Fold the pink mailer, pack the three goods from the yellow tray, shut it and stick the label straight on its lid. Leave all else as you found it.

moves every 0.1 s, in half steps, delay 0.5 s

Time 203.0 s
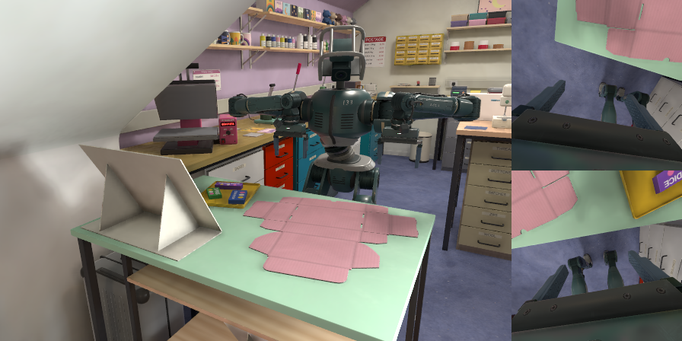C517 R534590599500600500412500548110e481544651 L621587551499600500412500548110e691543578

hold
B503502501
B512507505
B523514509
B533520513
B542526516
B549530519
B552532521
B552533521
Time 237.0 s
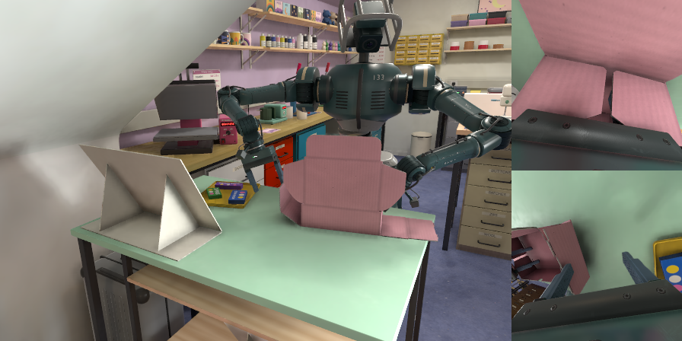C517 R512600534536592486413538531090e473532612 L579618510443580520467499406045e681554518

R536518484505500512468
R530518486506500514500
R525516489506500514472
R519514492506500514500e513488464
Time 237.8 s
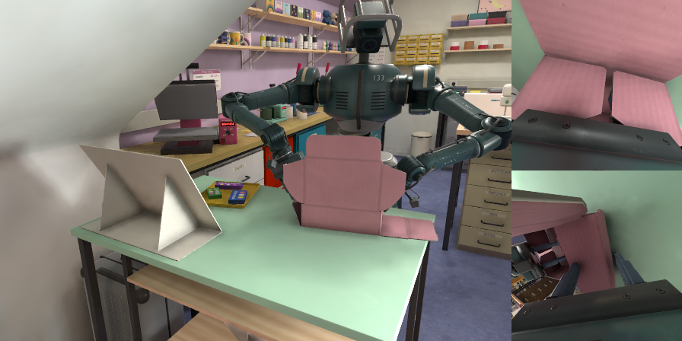C517 R538603525544588484417547530061e478537597 L579618510443580520466499406045e681554518

R491526495483506532500
R491526495481506532500
R489528496481506534495
R489524496483506534500
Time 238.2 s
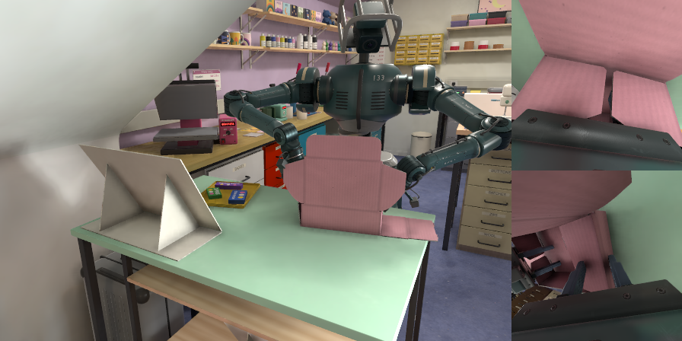C517 R542606524531594484411535531042e481534590 L579618510443580520466499406045e681554518

R491520495483506534497
R494518494481506534500
R491516495481506532494
R490512497488504525500
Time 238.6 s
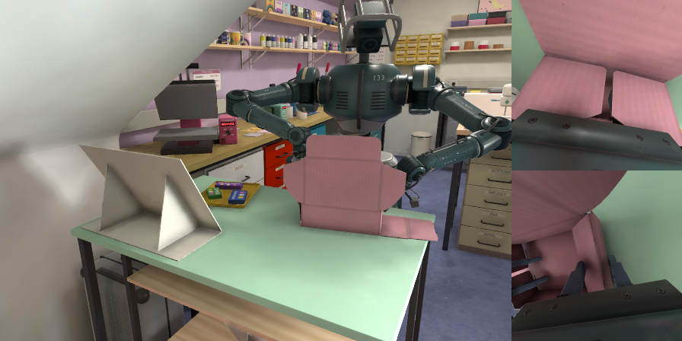C517 R541611523507595470407517531042e483534586 L579618510444580520466499406045e680554518

R488510498495504515470
R490508499498502506500
R490506499499500497500
R494508498498498493500
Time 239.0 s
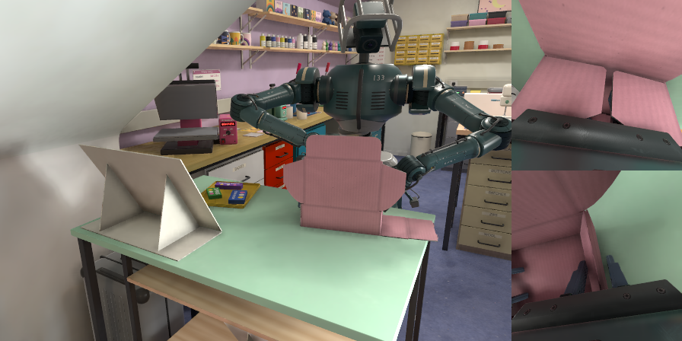C517 R540614522485589458406501534036e488538580 L579618510444580520466499406045e680554518

R494506498498500493500
R494504498499500496500
R492502498501502498500
R494504498500502500500
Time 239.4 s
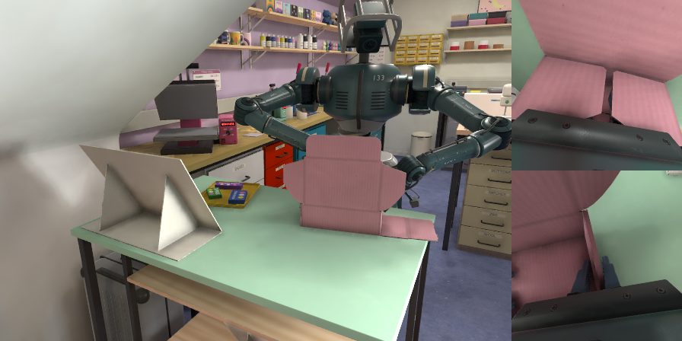C517 R539615522473582450407491536018e490540578 L579618510444580520466499406045e680554518

R494506498
R494516498
R494528498
R494538498
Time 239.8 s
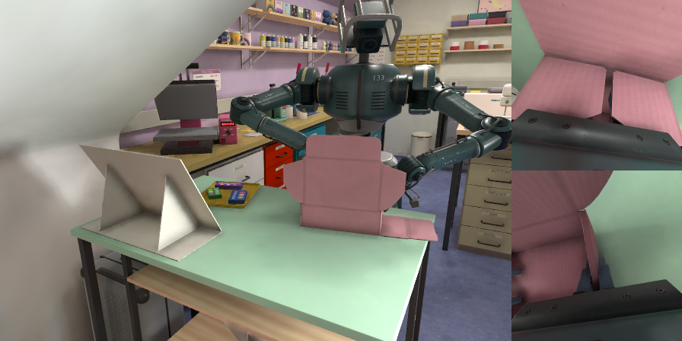C517 R539615522481583447406500533009e487540582 L579618510444580520466499406045e681554518

R494548498501502498510
R494552498501500498506
R494554498503500499500
R491534495
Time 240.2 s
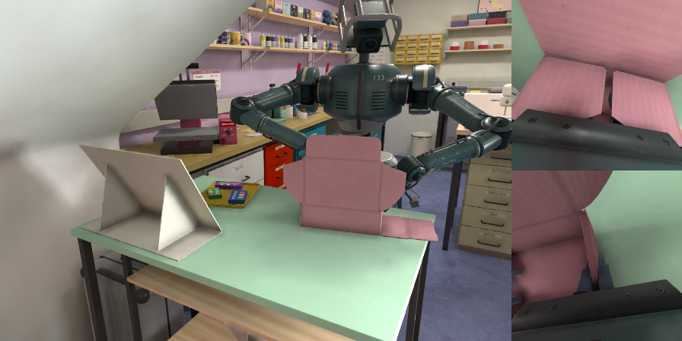C517 R539615522482583447406500533009e487540582 L579618510443580520466499406045e680554518

hold
hold
R490512497497502503509 L499498504
R491490501 L497476503
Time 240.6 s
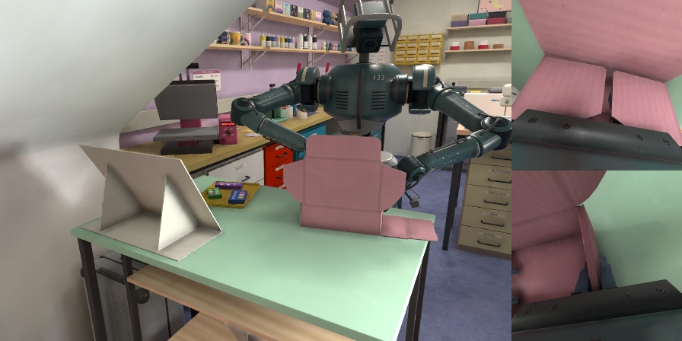C517 R539618523482583447406501533015e487542582 L579618510443580520466499406045e680554518

R495464503500502500500 L497450501500504500500
R502440507507500498500 L504434499496510499500
R505432512511500497500 L517436493490520497500
R505434512512500495500 L527442488489528494500
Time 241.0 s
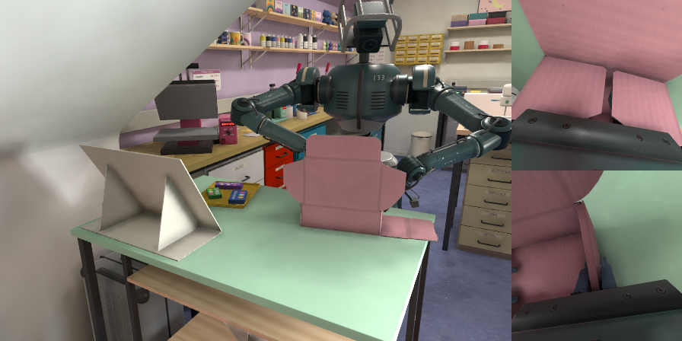C517 R539618523484584449406502533015e487541582 L579618510443580520466499406045e680554518

R512438508514500494500 L534448486488532492500
R522446503514500494500 L541456484488532492500
R540470492514500496500e525474462 L550470480488534492500e513470498
R556496482516500497500 L559486479488534492540e520474502
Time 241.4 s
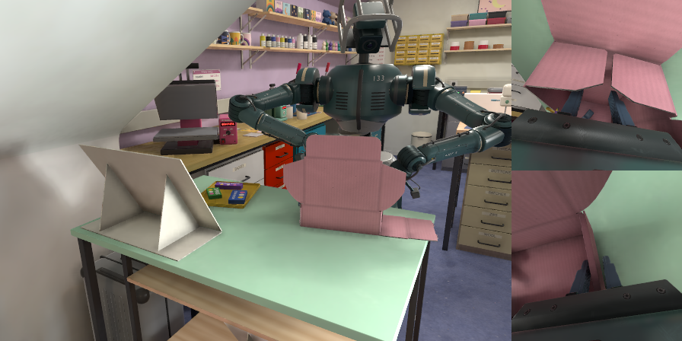C517 R539611524483586452406501534024e486537583 L580609510445581521463499407045e682550517

R560516477516500497500 L562496476488532492540
R553528479514500494500 L564500478488532490540
R534546486514500494500 L564502478487532489540
R515560492513500494500 L562504478486532491540
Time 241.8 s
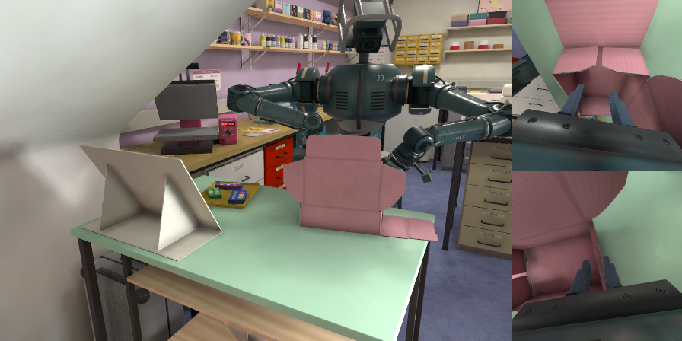C517 R541597526487591461406501534024e485528583 L587597507455586525443493418045e684543515

R506568495513500494500 L562510478488534492540
R502566494512500495500 L560516477488534492500
R501556496509500499500 L560522477488532492500
R503542499 L559526479488532492500
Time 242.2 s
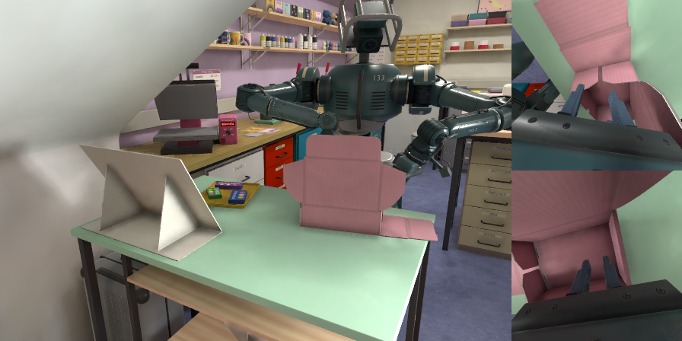C517 R553599522490595472406500534024e494529571 L600595502467591526424491436045e688539516

R501530498 L557526478486532491500e517490507
R500524500501500498500 L557526478486532491500
R500522500 L557524478488532492500
R500520500 L557526478488534492500
